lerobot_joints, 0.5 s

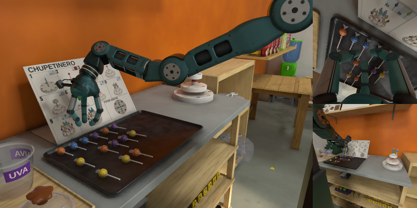R joints 2 55 52 43 -87 116, 677 70 910, 4 11 -99, -38 -92 -12, 29, tips 0 -23 152, 20 11 153, -20 11 152. Torso joints 622. Base. Camera 211 733 1237, 28 -90 -33, -95 -30 -1
{"j1.pos": 2.2, "j2.pos": 55.0, "j3.pos": 51.5, "j4.pos": 43.5, "j5.pos": -87.4, "j6.pos": 116.0, "grip.pos": 20, "thumb_x.pos": 0.0, "thumb_y.pos": -23.2, "thumb_z.pos": 152.3, "index_x.pos": 19.7, "index_y.pos": 11.4, "index_z.pos": 152.8, "middle_x.pos": -19.8, "middle_y.pos": 11.4, "middle_z.pos": 152.5, "t1.pos": 621.8, "forward.pos": 0.0, "left.pos": 0.0, "turn_left.pos": 0.0}

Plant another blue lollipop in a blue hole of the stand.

{"j1.pos": 2.1, "j2.pos": 55.1, "j3.pos": 51.9, "j4.pos": 43.4, "j5.pos": -87.7, "j6.pos": 116.4, "grip.pos": 20, "thumb_x.pos": 0.0, "thumb_y.pos": -23.3, "thumb_z.pos": 152.1, "index_x.pos": 19.9, "index_y.pos": 11.2, "index_z.pos": 152.8, "middle_x.pos": -20.0, "middle_y.pos": 11.2, "middle_z.pos": 152.4, "t1.pos": 601.7, "forward.pos": -0.1, "left.pos": 0.0, "turn_left.pos": 0.0}
